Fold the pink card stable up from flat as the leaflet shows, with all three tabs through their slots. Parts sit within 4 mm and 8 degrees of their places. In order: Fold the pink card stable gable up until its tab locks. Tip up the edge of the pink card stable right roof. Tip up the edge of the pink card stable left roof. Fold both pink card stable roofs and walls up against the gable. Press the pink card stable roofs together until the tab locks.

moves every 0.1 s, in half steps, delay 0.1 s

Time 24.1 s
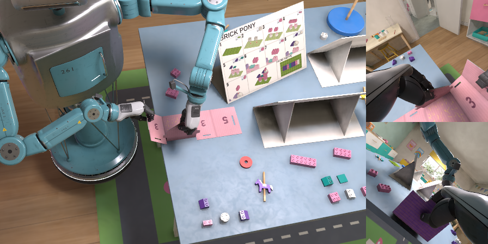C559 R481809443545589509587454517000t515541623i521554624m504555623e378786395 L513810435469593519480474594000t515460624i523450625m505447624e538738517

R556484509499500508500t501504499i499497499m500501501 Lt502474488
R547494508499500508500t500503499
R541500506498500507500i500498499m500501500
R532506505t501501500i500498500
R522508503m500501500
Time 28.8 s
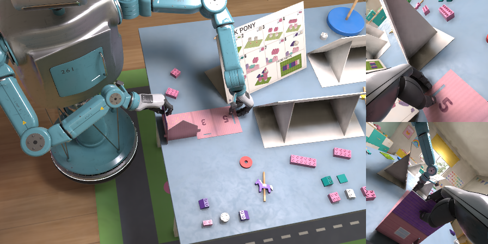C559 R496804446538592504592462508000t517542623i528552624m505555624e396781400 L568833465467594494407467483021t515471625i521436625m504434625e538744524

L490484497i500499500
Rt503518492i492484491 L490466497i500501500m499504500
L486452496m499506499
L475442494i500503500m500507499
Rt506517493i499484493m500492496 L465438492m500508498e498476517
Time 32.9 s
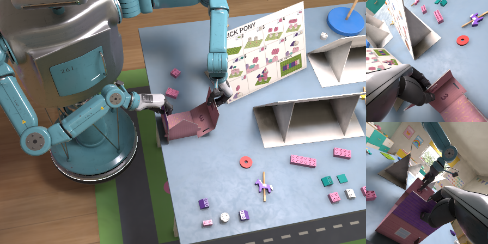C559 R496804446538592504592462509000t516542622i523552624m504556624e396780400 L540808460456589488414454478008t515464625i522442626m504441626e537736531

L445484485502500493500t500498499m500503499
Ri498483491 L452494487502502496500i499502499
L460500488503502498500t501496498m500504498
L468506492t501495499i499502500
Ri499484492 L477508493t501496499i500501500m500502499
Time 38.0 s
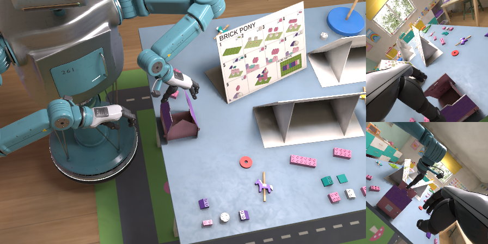C559 R464773413537593510590462523029t515525624i521569625m504569625e359754378 L510785449494600499403494475096t515511623i521396625m504396625e531717497

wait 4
L498500501
hold
hold
hold
L500534500498500504500
L503570500496500511500
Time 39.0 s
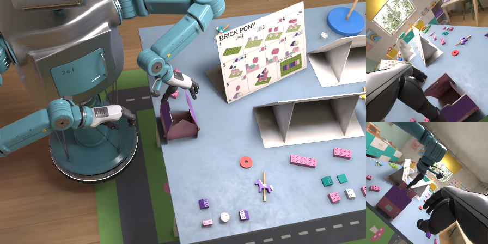C559 R464773413537593510590462523029t515525624i521569625m504569625e359754378 L509786449494600499403494475096t515511623i521396625m504396625e531717497

L510586503495500517500
L517580505495500517500e516540523
L519562505497500512500
L518542503498500507500
L512524503
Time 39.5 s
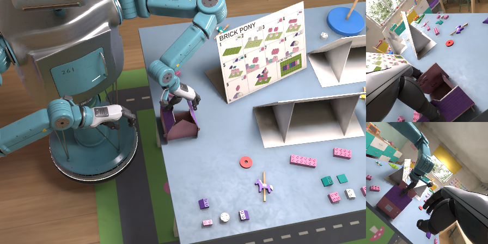C559 R464773413537593510590462523029t515525624i521569625m504569625e359754378 L512804450483598496405482475096t515511623i521396625m504396625e535727501

L504510502
hold
hold
hold
Lt500498501i500503501m500503500
Lt500492501i500508501m500508500
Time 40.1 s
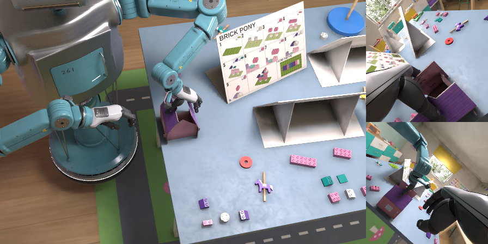C559 R464773413536593510590462523029t515525624i521569625m504569625e359754378 L513807450482598495405481475096t515511624i521396625m504396625e535729502

Lt500489501i500511500m500512500
Lt500488500i500510499m500512500
Lt500503500i500509499m500512500
Li500512500m500512500
Li500513500m500498500
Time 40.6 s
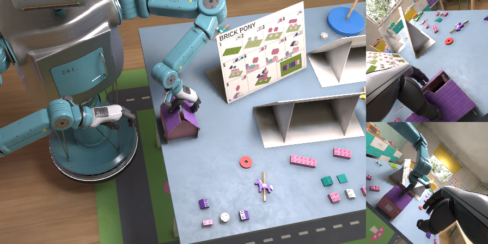C559 R464773413537593510590462523029t515525624i521569625m504569625e359754378 L513807450482598495405481475076t515503625i521412625m504413625e535729502

Lt500491501i500503501m500499500
Lm500499500
hold
Lt500497500i500501500
L500502500
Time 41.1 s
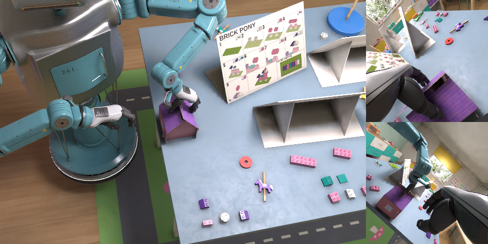C559 R464773413537593510590462523029t515525624i521569625m504569625e359754378 L513807450482598495405481475068t515498626i521417626m504414625e535729502

Lm500501500
Lt500498500i500502500
Lt500497500m500501500
Li500503500
Lm500501500
Lt500497500m500502500
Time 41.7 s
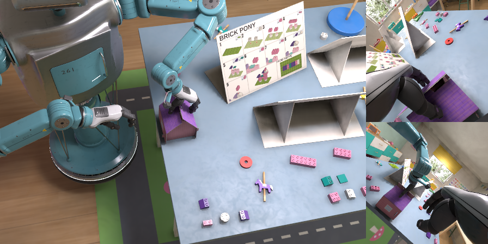C559 R464773413537593510590462523029t515525624i521569625m504569625e359754378 L513807450482598495405481475066t515498625i521419626m504415625e535729502

Lt500497500i500502500
Li500503499m500502499
Lt500497499m500502499
L500502500t500497500m500502500
Lt500496500i500503500m500502500
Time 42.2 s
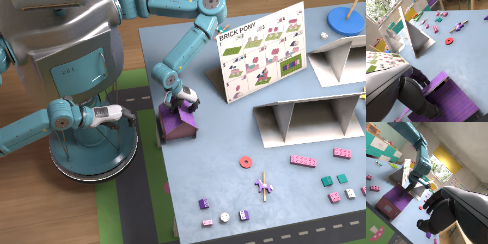C559 R464773413537593510590462523029t515525624i521569625m504569625e359754378 L513807450482598495405481475061t515495625i521421625m504418625e535729502

L497504500t500495500i500504500m500503500
L497506500
Lt500495500i500503500m500503500
Li500503500
Lt500495500i500504500
hold
L500502500t500496500i500502500m500501500
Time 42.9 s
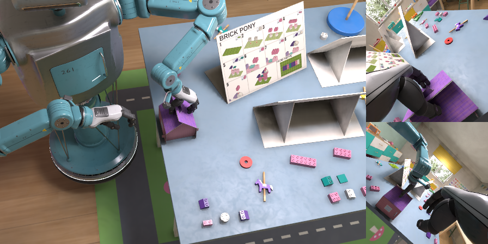C559 R464773413537593510590462523029t515525624i521569625m504569625e359754378 L513808450482598495405481475056t515494625i521424625m504422625e535729501

L498496501t500499500i500501500m500501500
L497486500500502497500t500501500i500499500m500499500
L494470499501502492500t500502500i500498500m500498500
L489452496503500488500t500504500i500492500m500492500
L486430496504500486500t500502500i500490500m500492500
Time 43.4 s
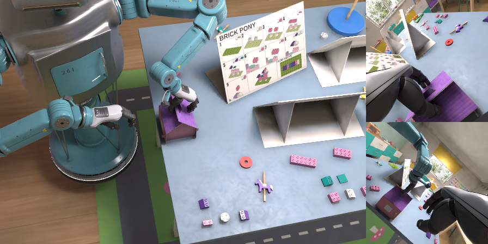C559 R464773413536593510590462523029t515525624i521569625m504569625e359754378 L512805450484599496404483476057t515494625i521423626m504421625e535728501

Re500500500 L489416499504500486500t501500500e484450487
L505416509t500498500e490452516
L522426521t500497500
L541440536
L553452544
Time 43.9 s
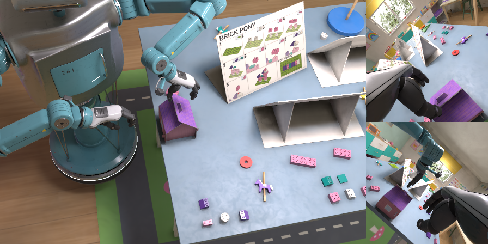C559 R464773413537593510590462523029t515525624i521569625m504569625e359754378 L513785452493600498403493476066t515494625i521414626m504414625e533717503

L549468543
L536482533
L519494518
hold
L502500499
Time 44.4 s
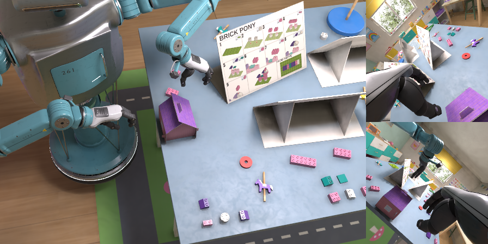C559 R464773413537593510590462523029t515525624i521569625m504569625e359754378 L523777461492600498403492476065t515493625i521414626m504413625e535719520

hold
hold
hold
hold
hold
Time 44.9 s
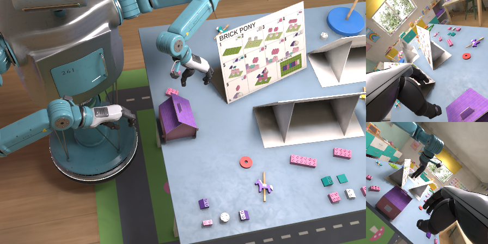C559 R464773413536593510590462523029t515525624i521569625m504569625e359754378 L523777461493600498403492476065t515493625i521414626m504413625e535719520

hold
hold
hold
hold
